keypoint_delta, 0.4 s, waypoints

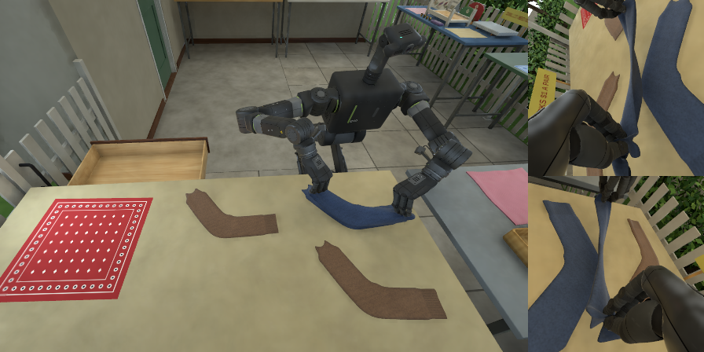R 205 661 581, -1 100 1, 68 1 -73, 0, tips 15 39 125, 23 52 126, 4 51 125, -12 47 122, -28 49 109. L 469 660 487, 4 95 -30, 99 1 15, 0, tips 15 -39 125, 20 -53 126, 4 -51 126, -12 -47 122, -27 -49 109. Base. Camera 902, 1 72 69, 100 -2 0

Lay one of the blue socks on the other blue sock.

R498501498500501501500501501t502523491i497486494m501495498r500501500l500500500 L498501499500500499500500499t503477490i500514495m501507497r500499500l500500500 B497510501
